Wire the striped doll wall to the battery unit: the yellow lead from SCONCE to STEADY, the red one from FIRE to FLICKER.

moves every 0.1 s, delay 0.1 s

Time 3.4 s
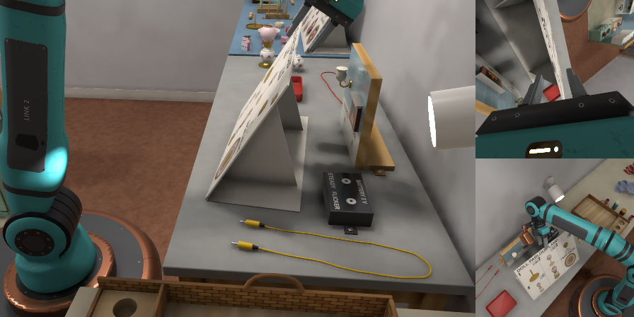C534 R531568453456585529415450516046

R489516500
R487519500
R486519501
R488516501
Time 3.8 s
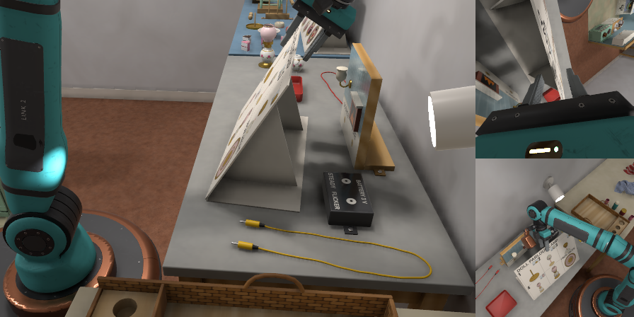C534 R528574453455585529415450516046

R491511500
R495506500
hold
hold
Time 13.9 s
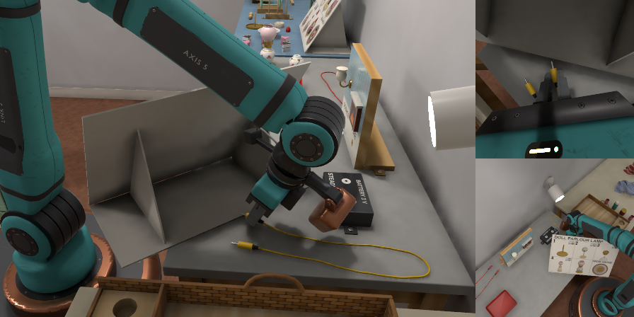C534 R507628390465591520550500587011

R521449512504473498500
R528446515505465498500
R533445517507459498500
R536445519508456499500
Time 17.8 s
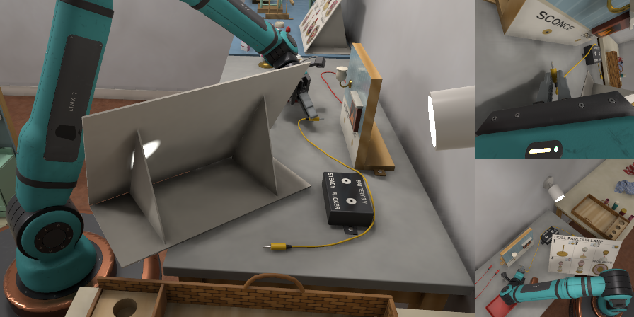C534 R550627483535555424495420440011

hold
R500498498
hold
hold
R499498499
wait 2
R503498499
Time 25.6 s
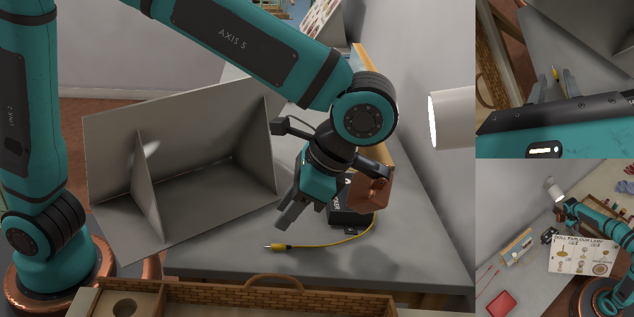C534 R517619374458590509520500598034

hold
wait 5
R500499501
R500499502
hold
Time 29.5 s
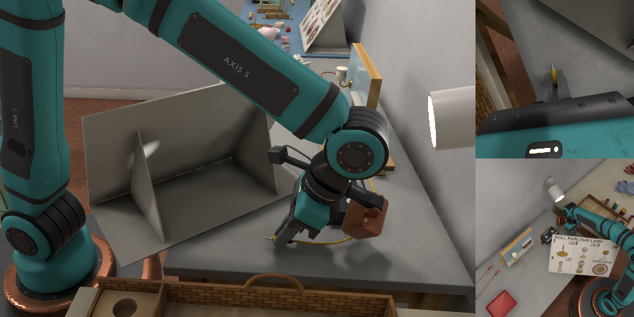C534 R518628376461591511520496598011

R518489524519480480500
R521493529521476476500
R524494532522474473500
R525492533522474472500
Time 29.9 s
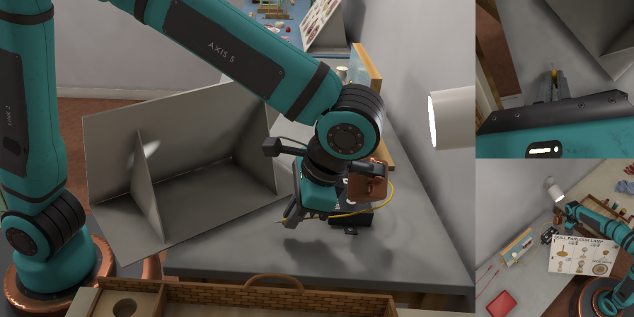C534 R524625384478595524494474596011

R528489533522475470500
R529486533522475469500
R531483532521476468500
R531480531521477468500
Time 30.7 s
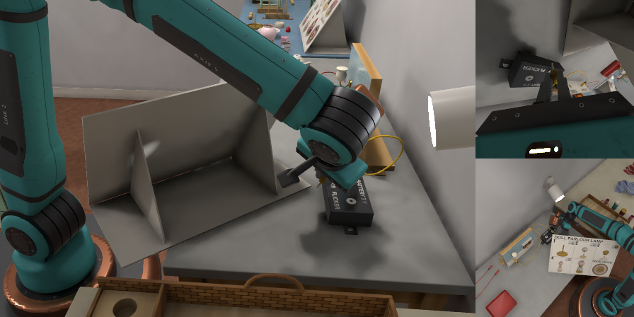C534 R544615404516575564424468556011

R527482522519482466500
R524484519517484469500
R518487515514488475500
R512491510510491483500
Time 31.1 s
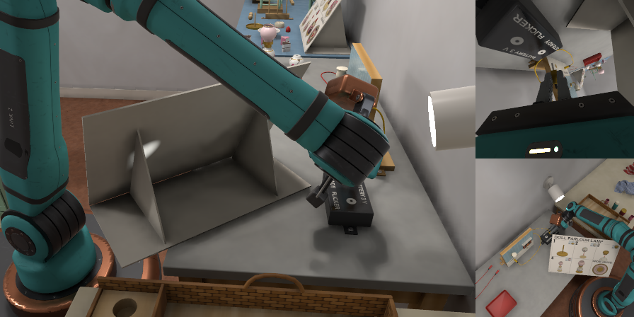C534 R553609411524552582406491534011

R506494506506495490500
hold
hold
hold
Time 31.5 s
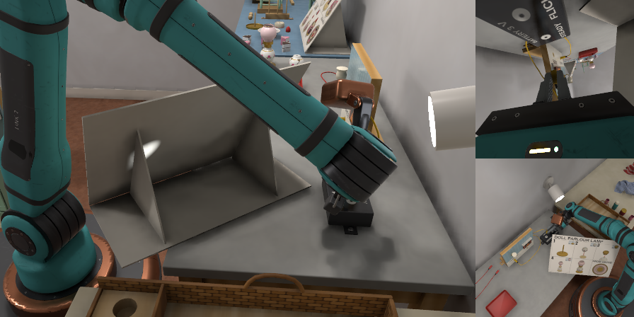C534 R555608413525543587404500528011

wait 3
R499503500
R499507500
R499514499
R499519499
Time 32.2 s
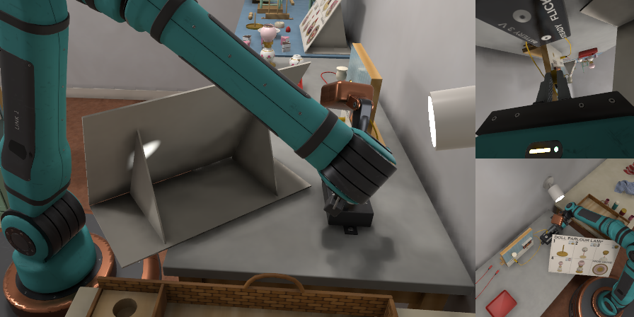C534 R555609413525543587404500528011

R500521499
R500520500
R500516501500500500500
R499512502
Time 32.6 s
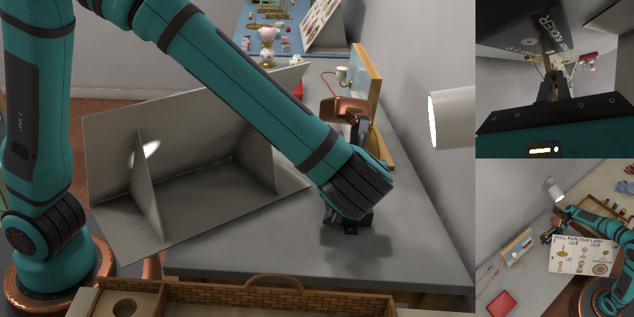C534 R555616413525543587404500528011

R499509502
R499508501
R499507501
R499506501
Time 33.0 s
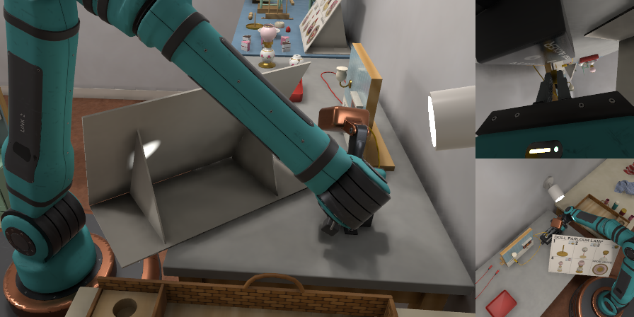C534 R555620413525543587404500528011

hold
R499504500
hold
hold
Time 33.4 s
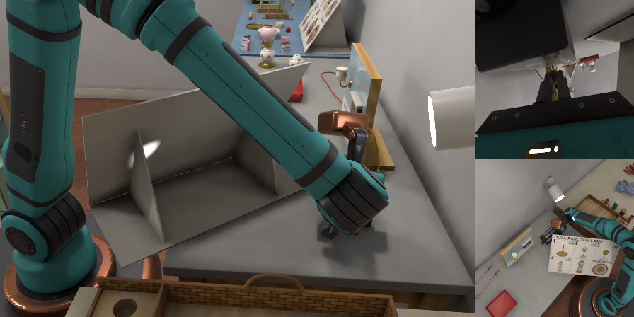C534 R555621413525542587404500528011

hold
hold
R499501500
R499503500
R499506500
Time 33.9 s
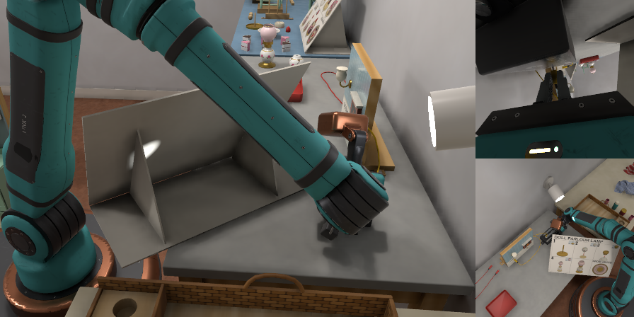C534 R555622413525542587404500528011

R499508500
R499509500
R499510500
hold
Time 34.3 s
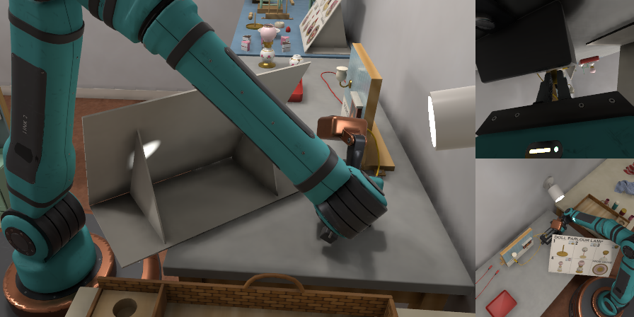C534 R555623413525542587404500528011

hold
hold
R499503501
R499501501
R499499501
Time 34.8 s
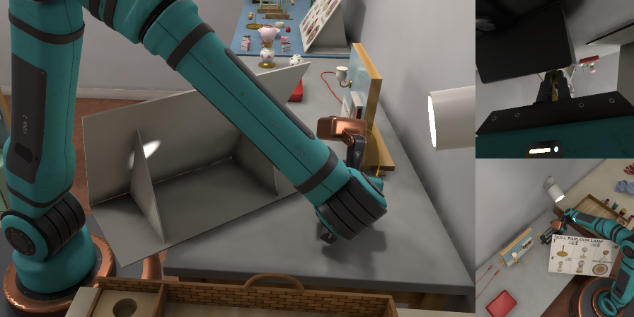C534 R555623413525542587404500528011

R499498500
hold
hold
R499498500500500500523
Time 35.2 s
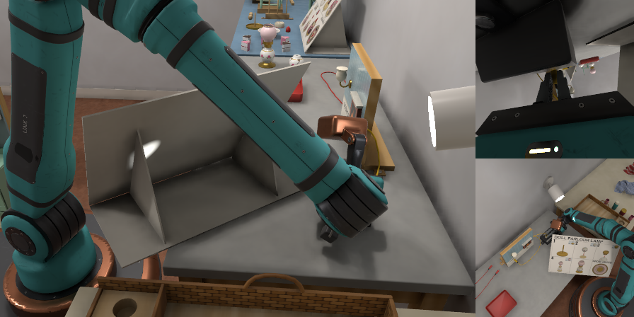C534 R555623413525543587404500528011

hold
hold
hold
R499498500
R498496497
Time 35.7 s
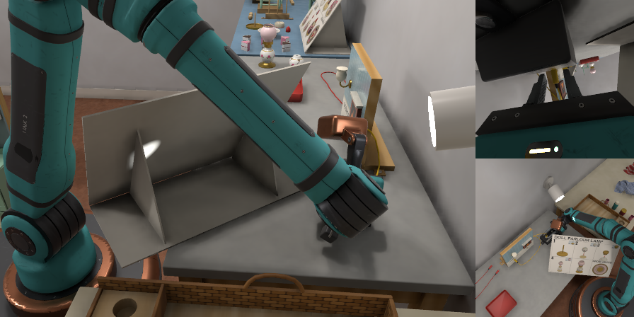C534 R555623413525542587404500528034

R497494492
R493489483499500501500
R488483476498501502503
R478473472496502507500
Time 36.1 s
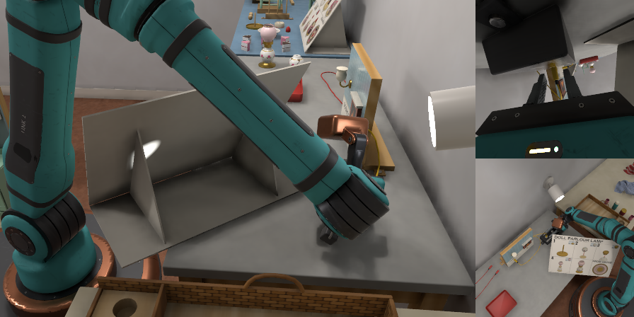C534 R554620408525543587404499528037

R469464473493503512503
R458454478489505520500
R449447484485506525504
R443441488483508529500
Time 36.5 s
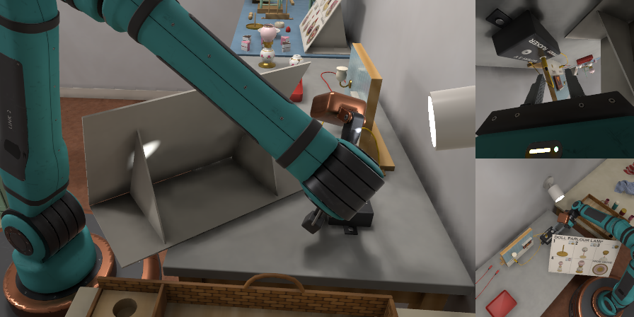C534 R542607400519556580407484533044

R440439491482508531500
R439438492481509532500
R438437492481509532500
R435438494480510532500
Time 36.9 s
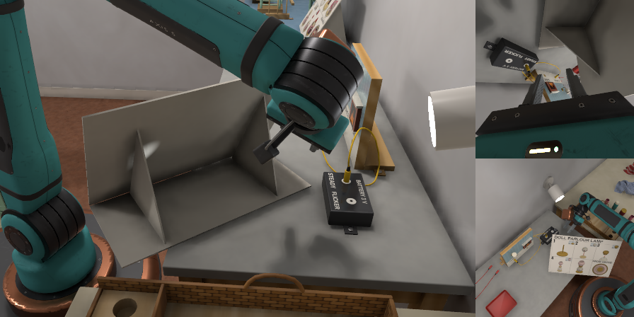C534 R522587397503575566421462548044

R433441496481511531500
R433450501481510530500
R436460505482509527500
R447474508486507522500
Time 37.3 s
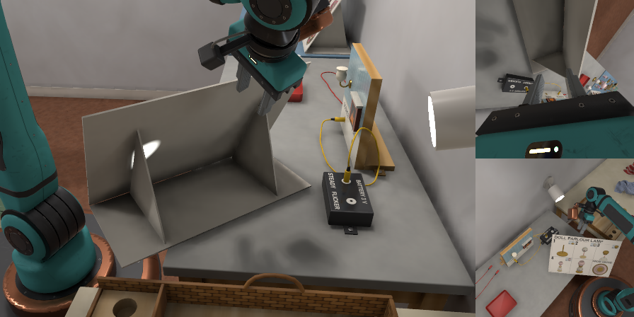C534 R500570396483585549443451566044

R461484508490505516500
R477493505494503509500
R489497503
R495499502499500502500
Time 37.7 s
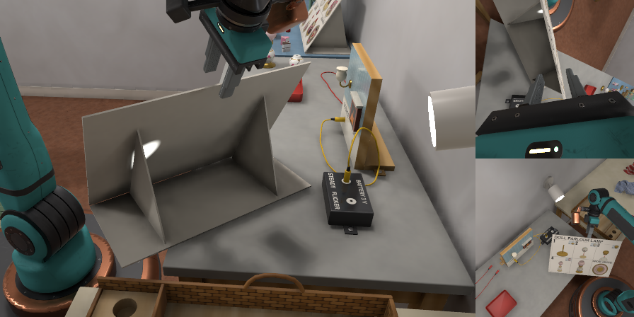C534 R491567398474587542453450573044

hold
hold
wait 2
R498501502
R497504503
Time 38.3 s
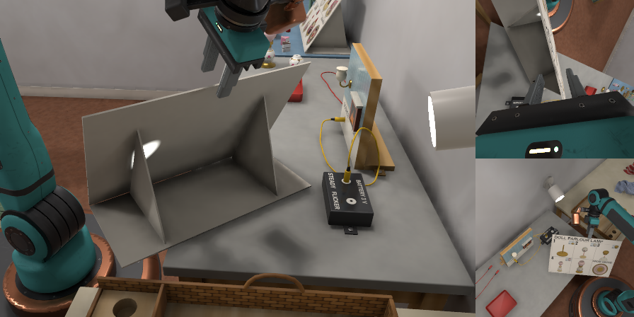C534 R490567398473587542453450573044

R494510506
R492515508
R491519510
R491520510
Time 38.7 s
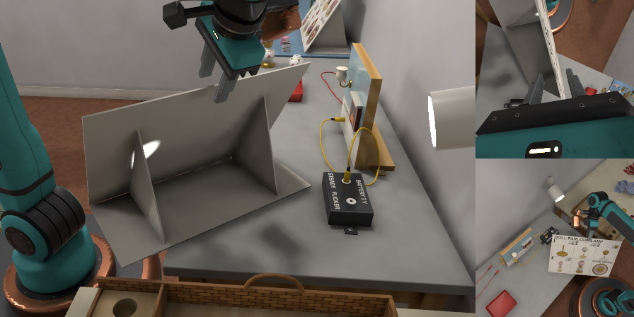C534 R488571401473587542453450573044

R492516509
R494511506
R496506504
hold
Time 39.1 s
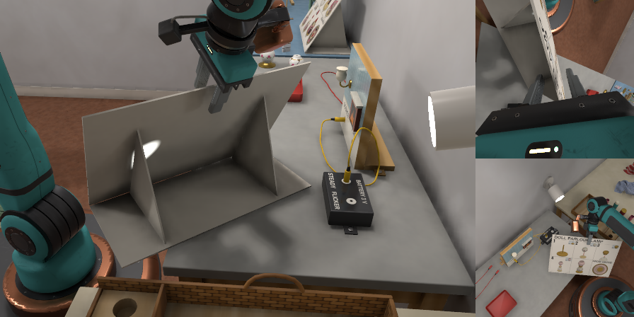C534 R486576403473587542453450573044

hold
hold
R499499500500500500460
R499499500500500500460
R499499500500500500466
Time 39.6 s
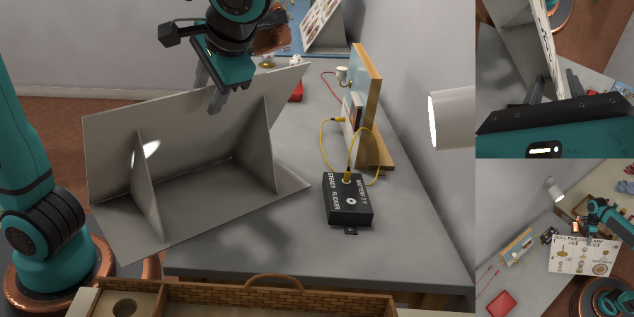C534 R486576403473587542453450573023

hold
hold
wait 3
R499495500
R499492498500501500500
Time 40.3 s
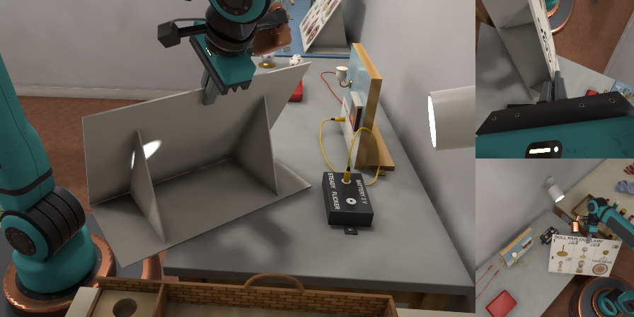C534 R486576403473587542453450573003

R498488491500504500500
R496486482501509500500
R494487468501516500500
R492489455501522500500
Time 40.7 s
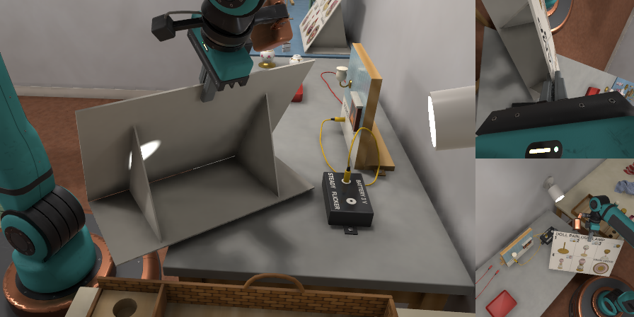C534 R486573398477586545460450576003

R490493443500528500500
R488496437500531500500
R488500438499531500500
R488503444499528501500
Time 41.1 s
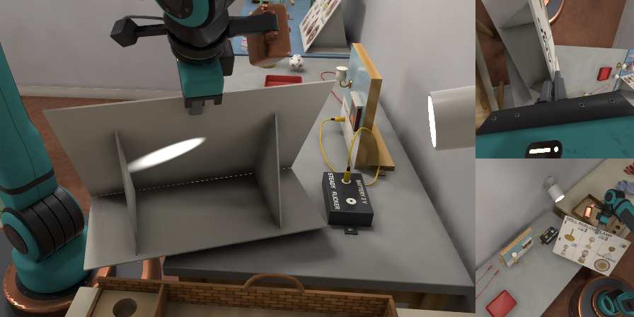C534 R483572378494586550487450585003

R491506457500521501500
R493509470500515501500
R496509483
R498508493500504500500
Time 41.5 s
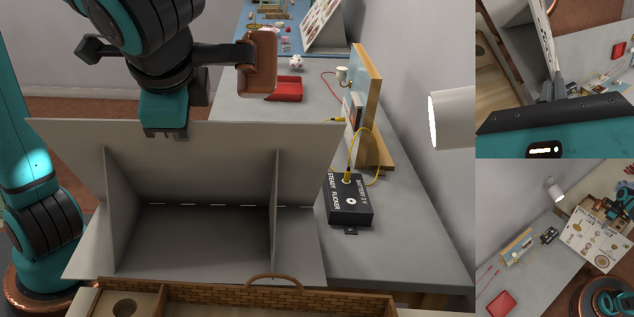C534 R480574366503587550506450586003

R499505498
R499503500
hold
hold
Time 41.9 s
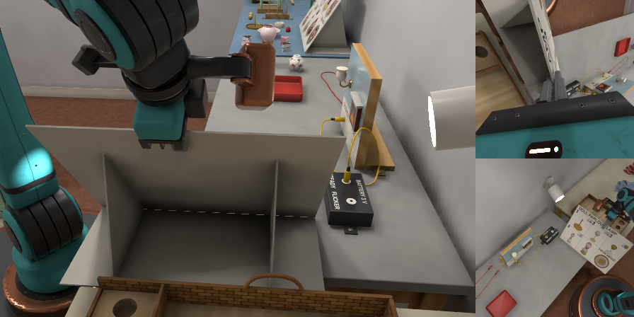C534 R480576366504587550507450587003

R499499501
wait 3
R499499501500500500540
R499499501500500500540
R499499501500500500530
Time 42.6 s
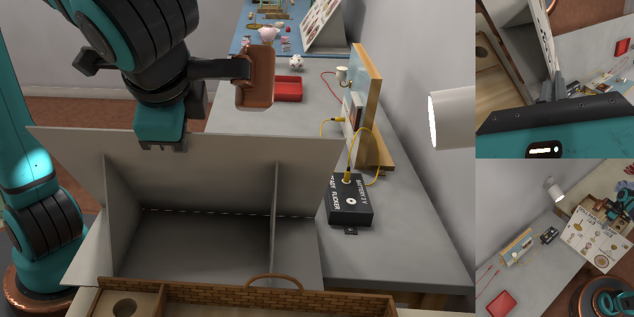C534 R480576366504587550507450586026

hold
hold
R499495499
R499490496
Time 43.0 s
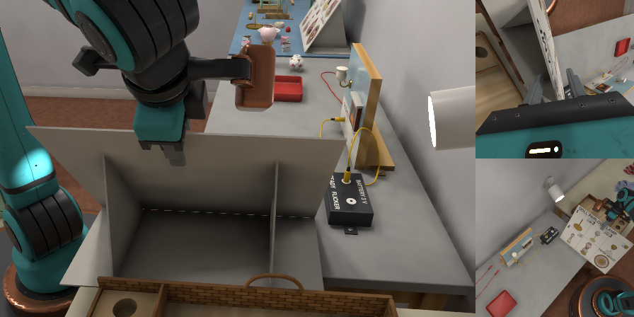C534 R480576366504587550507450586045

R500480492499501500500
R502472491498502500500
R509464499494504501500
R517462511489507501497
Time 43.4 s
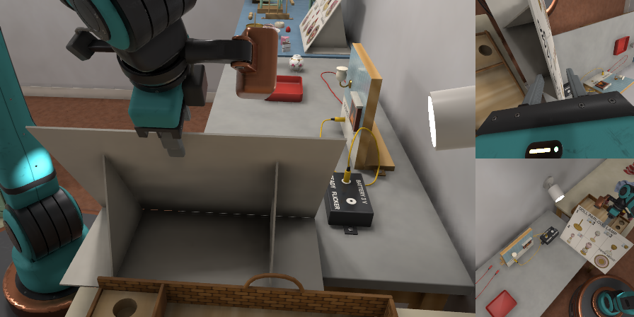C534 R481568363504588548509452587045

R527469529484511502500
R534478543481514502500
R537493554481516501500
R537505559482516499497
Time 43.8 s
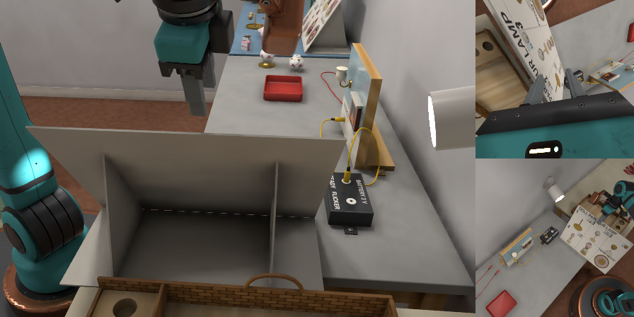C534 R491561375507596529523470593042

R535516563484516498500
R533522565486515497500
R531527566488514496500
R530529567489514496500
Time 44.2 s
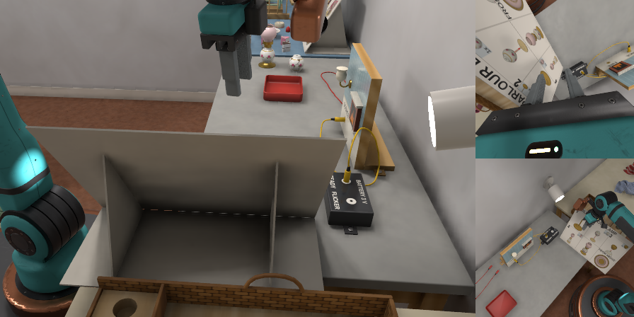C534 R503567395511599510539486591039

R530529568489513496497
R530529570490513496500
R531528571490513496500
R532526573490513496500
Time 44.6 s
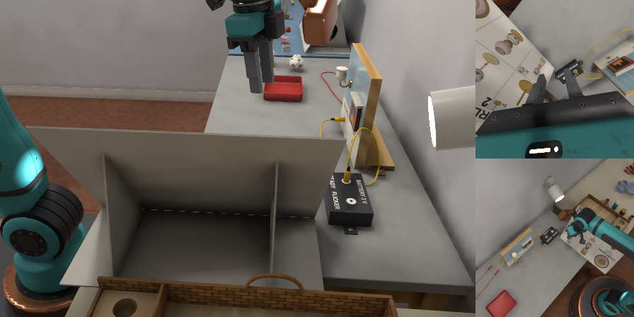C534 R513577418515599495552496585036

R533524573489513497500
R533522574489513497500
R534521573488513496497
R534519573487513495497
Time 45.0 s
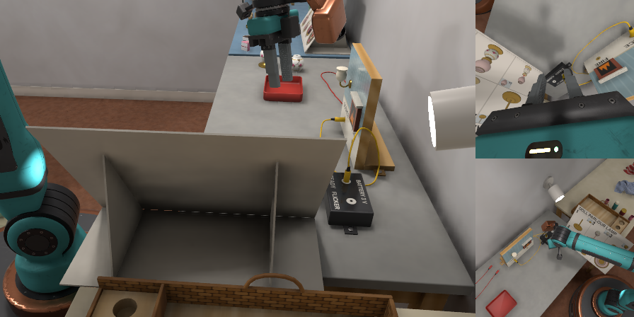C534 R524584441517596479564505576033

R535518572486514494500
R535518571485514494500
R536519570484515493500
R537519569483515491500
